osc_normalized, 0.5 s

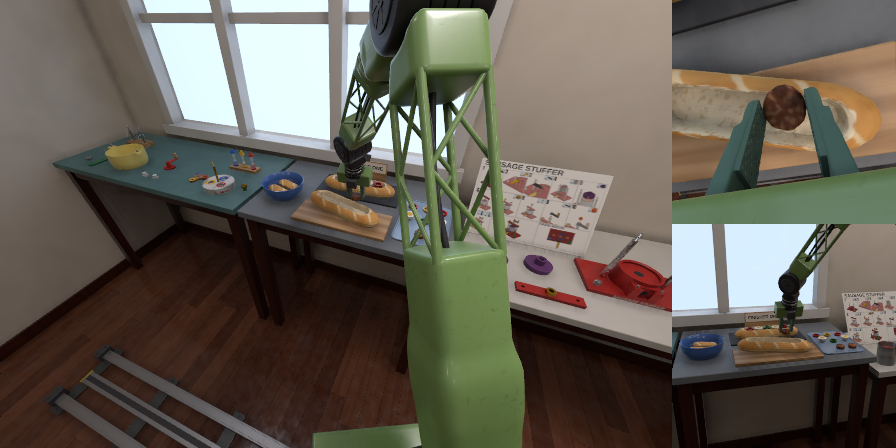R 851 49 97, 31 -14 -94, -41 -91 0, 37. Base. Camera 26 188 620, 78 -6 -62, -7 -100 0

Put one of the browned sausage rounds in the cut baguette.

[0.350, 0.539, -0.048, 0.002, -0.002, -0.454, 0.33, 0.000, 0.000, 0.000]
